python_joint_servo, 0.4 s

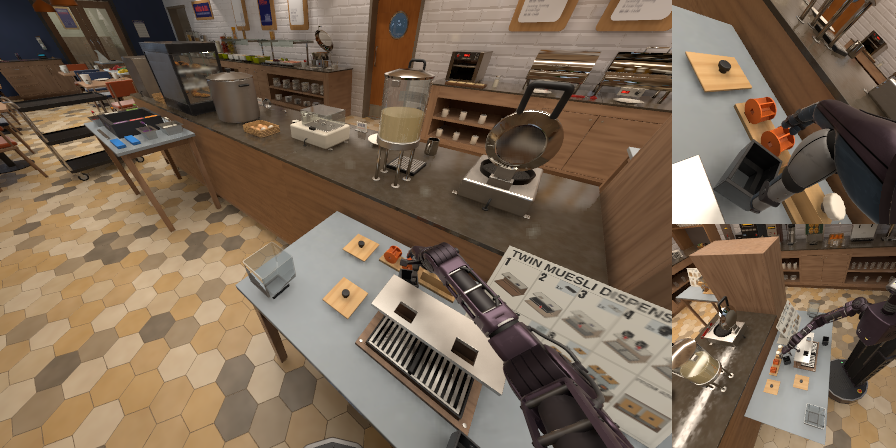R joints 46 27 -48 73 29 -57 36, 633 -152 138, 6 5 -100, 100 1 6, 80, tips 12 -7 104, 20 85 105, 6 85 105, -9 34 55, -18 33 49. Torso joints 730. Base. Head 10 41. Camera 135 12 720, 75 13 -65, 17 -99 0
arm.servo_j([0.804, 0.479, -0.844, 1.267, 0.509, -0.988, 0.622])
arm.gripper.move(0.080)
arm.move_thumb(0.012, -0.007, 0.104)
arm.move_index(0.020, 0.085, 0.105)
arm.move_middle(0.006, 0.085, 0.105)
arm.move_ring(-0.009, 0.034, 0.055)
arm.move_little(-0.018, 0.033, 0.049)
torso.move(0.730)
base.move(0.000, 0.000, 0.000)
head.move(0.170, 0.707)

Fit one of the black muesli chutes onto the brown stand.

arm.servo_j([0.772, 0.508, -0.772, 1.225, 0.704, -0.874, 0.551])
arm.move_thumb(0.013, -0.007, 0.104)
arm.move_index(0.020, 0.086, 0.106)
arm.move_middle(0.005, 0.086, 0.105)
